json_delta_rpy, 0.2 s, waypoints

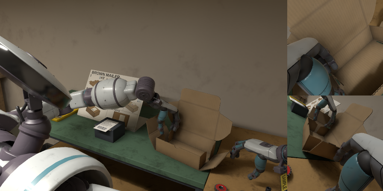R 755 -420 913, 19 33 -93, 44 81 38, 75, tips 21 12 153, 30 107 155, 6 107 155. L 794 -57 933, -1 -7 -100, -94 35 -2, 52, tips 21 -22 153, 30 -94 154, 6 -94 154. Base. Camera -108 -528 1470, 77 53 -34, 58 -82 3

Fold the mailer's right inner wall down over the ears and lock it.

{"right": {"position": {"x": 1.4, "y": -0.3, "z": -1.0}, "grip": 0.65, "thumb": {"thumb_x": -0.6, "thumb_y": -2.7, "thumb_z": -0.1}, "index": {"index_x": 0.0, "index_y": -0.5, "index_z": 0.0}, "middle": {"middle_x": 0.0, "middle_y": -0.5, "middle_z": 0.0}}, "left": {"position": {"x": 1.7, "y": 0.6, "z": -9.8}, "rotation": {"roll": 0.0, "pitch": 0.7, "yaw": 0.1}, "grip": 0.48, "thumb": {"thumb_x": 1.0, "thumb_y": 1.0, "thumb_z": 0.0}, "index": {"index_x": -0.1, "index_y": 0.4, "index_z": 0.0}, "middle": {"middle_x": -0.6, "middle_y": -8.2, "middle_z": 3.2}}}
